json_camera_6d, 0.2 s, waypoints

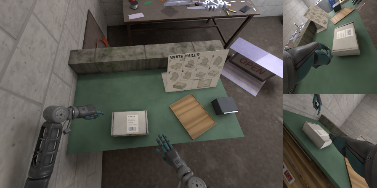R 139 341 690, -14 16 98, -45 -89 8, 29, tips 55 104 75, 26 142 99, 5 153 102, -18 147 96. L -290 138 718, -9 45 89, -84 45 -31, 0, tips 33 -78 95, 29 -110 122, 5 -40 64, -10 -38 59. Base. Head -5 66. Camera 1742, 0 -41 -91
{"right": {"position": [0.139, 0.341, 0.690], "rotation": [-0.880, 0.431, -0.199, -0.453, -0.888, 0.078], "gripper": 0.029, "thumb": [0.055, 0.104, 0.075], "index": [0.026, 0.142, 0.099], "middle": [0.005, 0.153, 0.102], "ring": [-0.018, 0.147, 0.096]}, "left": {"position": [-0.290, 0.138, 0.718], "rotation": [0.541, 0.771, -0.335, -0.836, 0.452, -0.311], "gripper": 0.000, "thumb": [0.033, -0.078, 0.095], "index": [0.029, -0.110, 0.122], "middle": [0.005, -0.040, 0.064], "ring": [-0.010, -0.038, 0.059]}, "base": [0.000, 0.000, 0.000], "head": [-0.088, 1.151]}

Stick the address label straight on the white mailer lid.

{"done": true}
